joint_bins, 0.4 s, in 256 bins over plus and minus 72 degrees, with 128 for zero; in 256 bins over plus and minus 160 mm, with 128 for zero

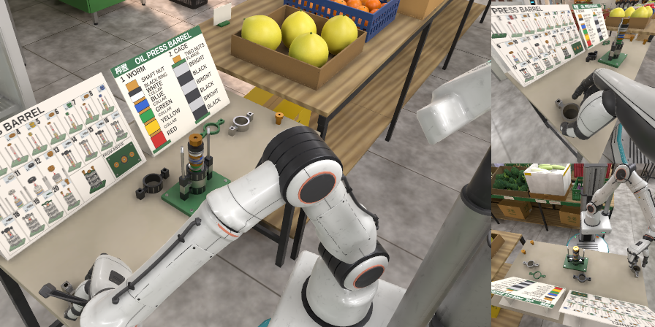R joints -47 23 111 -80 73 155, 588 272 49, 57 12 -81, 20 -98 0, 46, tips 21 20 177, 21 112 178, 9 62 106, -14 57 94, -30 56 84. Torso joints 406. Base. Camera 73 635 959, 27 -69 -67, -91 -41 6

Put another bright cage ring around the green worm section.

128 132 129 126 125 135 86 128 128 128 128 128 128 128 128 128 128 128 128 128 128 128 128 128 128 128
